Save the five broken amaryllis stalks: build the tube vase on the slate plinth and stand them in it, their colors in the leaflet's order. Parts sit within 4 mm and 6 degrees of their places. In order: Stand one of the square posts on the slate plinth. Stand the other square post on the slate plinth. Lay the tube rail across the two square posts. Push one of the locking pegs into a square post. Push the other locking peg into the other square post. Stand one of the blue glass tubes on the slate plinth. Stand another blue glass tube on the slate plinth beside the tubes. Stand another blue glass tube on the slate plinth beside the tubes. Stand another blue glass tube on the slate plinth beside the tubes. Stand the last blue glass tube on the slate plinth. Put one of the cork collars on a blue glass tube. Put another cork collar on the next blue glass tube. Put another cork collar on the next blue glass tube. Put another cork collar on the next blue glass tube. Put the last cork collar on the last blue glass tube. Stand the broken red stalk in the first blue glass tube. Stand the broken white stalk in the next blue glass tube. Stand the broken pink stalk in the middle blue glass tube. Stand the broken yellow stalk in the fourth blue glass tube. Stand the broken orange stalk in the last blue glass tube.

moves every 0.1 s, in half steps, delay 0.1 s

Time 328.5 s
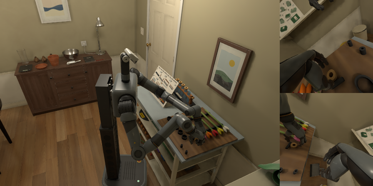C534 R593741460500600500600500498025t517526623i525567625m506568625r487540567e497745444 L614779507500600500461500592049t517486623i527420624m506420624r487460567e543727592

L499538497
L500532500
L500518500
L498506499
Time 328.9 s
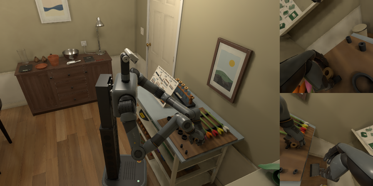C534 R593741460500600500600500498025t517526623i525567625m506568625r487540567e497745444 L614786507499600500460500592050t517486623i527420624m506420624r487460567e542729590

hold
hold
Lt501497500i500503500m500502500
Lt501491500i499508500m500508500
L499506502500500500500t501487500i499512500m500512500
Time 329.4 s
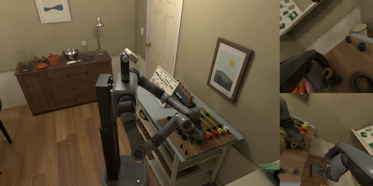C534 R593740460500600500600500498025t517526623i525567625m506568625r487540567e497745444 L614786507499600500460499592048t516486623i526422624m506421624r487460567e542729589

Li499511500m500511500
Lt501500500i500504500m500505500
Lt501499500i500499500m500499500
Lt501494499i500501499m500501499r500500499
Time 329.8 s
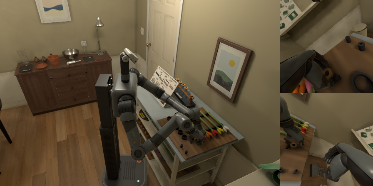C534 R593740460500600500600500498025t517526623i525567625m506568625r487540567e498745444 L614786507499600501460499592036t516484624i525432625m506431625r487460567e542729589

Lt501486498i500504499m500504498r500500497
Lt502481497i499507499m500507498
Lr500500497
Lt502482497i500506499m500506499r500500497
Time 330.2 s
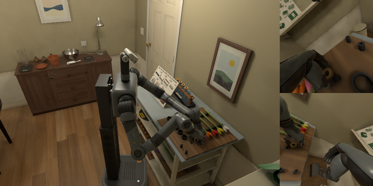C534 R592740460500600500600500498025t517526623i525567625m506568625r487540567e498745444 L614786507499600501460499592034t516483624i525433624m506433624r487460564e542729589

Lt502481497i500506499m500506499r500500497
Lm500506498r500500497
Lt502480496i500506498m500506498r500500497
Lm500507498
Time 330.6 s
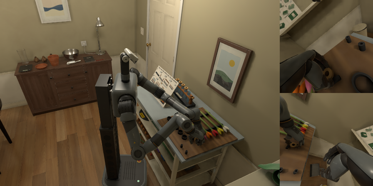C534 R593740460500600500600500498025t517526623i525567625m506568625r487540567e497745444 L614786507499600501460499592033t516483624i525434624m506433624r487460560e542729589

Lr500499498
Lr500499498
hold
Lr500499499
Lr500499499
Lr500499499
Lr500499499
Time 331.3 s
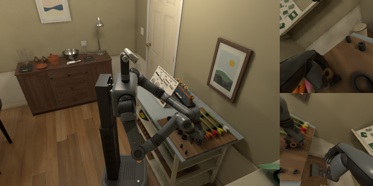C534 R593740460500600500600500498025t517526623i525567625m506568625r487540567e497745444 L614786507499600501460499592033t516483624i525435624m506434624r487458557e542729589

hold
Lt501479496
Li500506499
hold
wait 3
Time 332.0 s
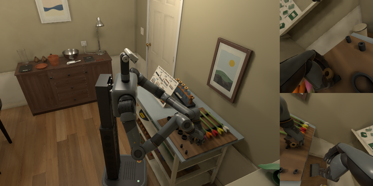C534 R593740460500600500600500498025t517526623i525567625m506568625r487540567e497745444 L614786507499600501460499592033t516483624i525435624m506434624r486457556e542729589

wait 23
L501484498
L501460504
L503446533t502483497m500507497
L503448569500498500500i499507498m500508497e503498569
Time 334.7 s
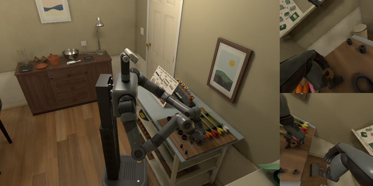C534 R593741460500600500600500498025t517526623i525567625m506568625r487540567e497745444 L614781508499600500461499592030t516480623i525434624m506433624r486457556e542728591

L505458593500496500500e496500582
L506468602500496500500
L507472605499496502500
L507472605499496502500
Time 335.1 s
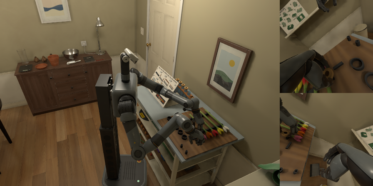C534 R593740460500600500600500498025t517526623i525567625m506568625r487540567e498745444 L615773528500600500458500591030t516480623i525434624m506433624r486457556e541728607

L507472605502496501500
L507472605502496501500
L507472605499496502500
L507472605499496502500
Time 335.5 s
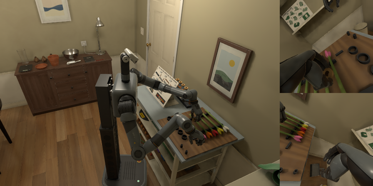C534 R593740460500600500600500498025t517526623i525567625m506568625r487540567e498745444 L617766550500600500455500589030t516480623i525434624m506433624r486457556e537727622

L507472605502496501500
L507470603502496501500
L507472603499496502500
L507472603500496500500
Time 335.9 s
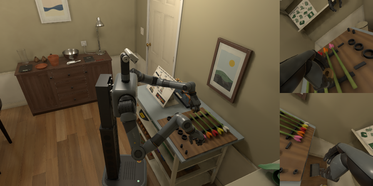C534 R593741460500600500600500498025t517526623i525567625m506568625r487540567e498745444 L618760573500600500452500588030t516480623i525434624m506433624r486457556e532724634

L507474605500494500500
L507472605
L507472605502496501500
L507472603502496501500
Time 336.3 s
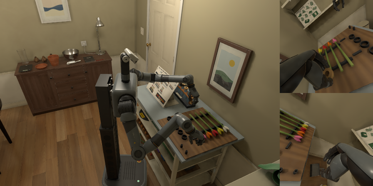C534 R593741460500600500600500498025t517526623i525567625m506568625r487540567e498745444 L620754595500600500449500586030t516480623i525434624m506433624r486457556e527720643

L507472603500496500500
L507472603500496500500
L507472605502494501500
L507472603e501466515
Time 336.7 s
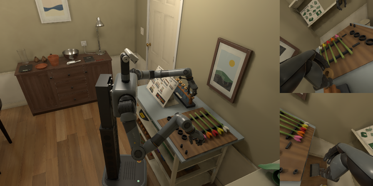C534 R593741460500600500600500498025t517526623i525567625m506568625r487540567e498745444 L621748618500600500447500585030t516480623i525434624m506433624r486457556e524715648

L508480596500496500500
L506492583500496500500
L504512553
L502526524
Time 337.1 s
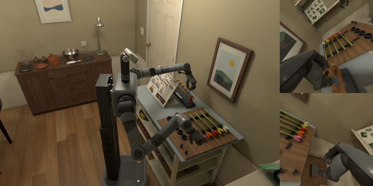C534 R593740460500600500600500498025t517526623i525567625m506568625r487540567e497745444 L622745637500600500444500583030t516480623i525434624m506433624r486457556e525709651

L500522506
hold
hold
hold
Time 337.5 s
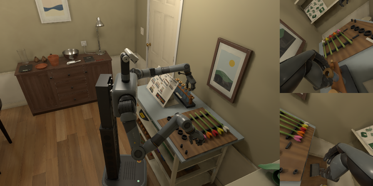C534 R593741460500600500600500498025t517526623i525567625m506568625r487540567e497745444 L623749639500600500444500583030t516480623i525434624m506433624r486457556e525710650

hold
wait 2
L501504496502500501500
L502508494503500503500
L503510492505500504500
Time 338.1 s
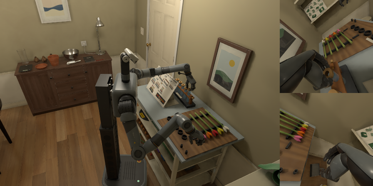C534 R593741460500600500600500498025t517526623i525567625m506568625r487540567e497745444 L623749639500600501444499583030t516480623i525434624m506433624r486457556e525710650

L502510494506500502500
L502510494
L501508498
L502508501
